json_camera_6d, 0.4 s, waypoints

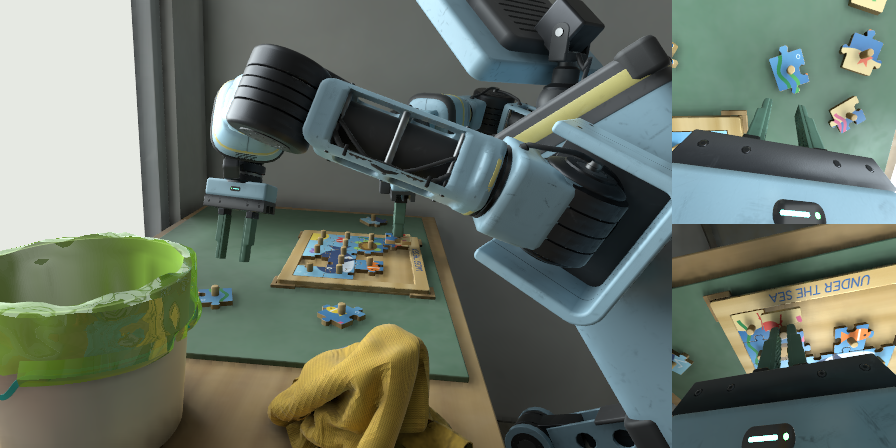R 130 11 1047, -4 96 28, -5 27 -96, 10. L -173 49 845, -13 99 -3, -95 -12 28, 33. Base. Camera 348, 4 -96 -26
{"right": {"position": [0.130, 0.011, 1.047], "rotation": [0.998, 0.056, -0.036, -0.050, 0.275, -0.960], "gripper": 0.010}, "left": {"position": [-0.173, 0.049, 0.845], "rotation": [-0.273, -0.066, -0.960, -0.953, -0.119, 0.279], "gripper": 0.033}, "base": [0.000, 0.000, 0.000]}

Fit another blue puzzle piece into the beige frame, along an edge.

{"right": {"position": [0.129, 0.019, 1.050], "rotation": [0.998, 0.058, -0.035, -0.049, 0.271, -0.961], "gripper": 0.000}, "left": {"position": [-0.272, 0.056, 0.804], "rotation": [-0.091, -0.004, -0.996, -0.993, -0.075, 0.091], "gripper": 0.033}, "base": [0.000, 0.000, 0.000]}
